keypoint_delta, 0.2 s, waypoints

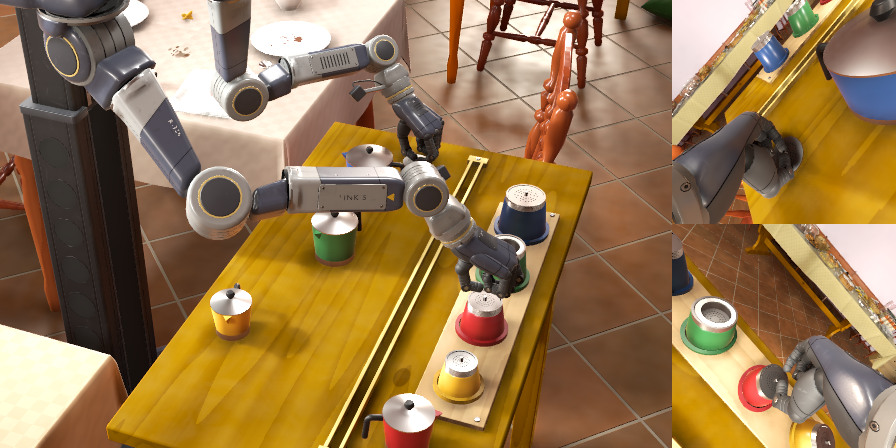R 243 1073 1294, 0 100 0, 100 0 -7, 5, tips 18 32 106, 18 62 108, 6 43 74, -10 40 66, -21 39 59. L 171 1162 1822, 4 100 -4, -75 6 65, 0, tips 18 -37 106, 19 -54 107, 7 -44 69, -10 -40 62, -21 -40 55. Base. Camera 1159, 0 59 81, 100 0 0

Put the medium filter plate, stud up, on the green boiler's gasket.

R500500500496500501505500500t500497504i499504506m500500505r499500499l500500499 L500500500t500497499i500502499m500500497r500499498l500499498 B500500500
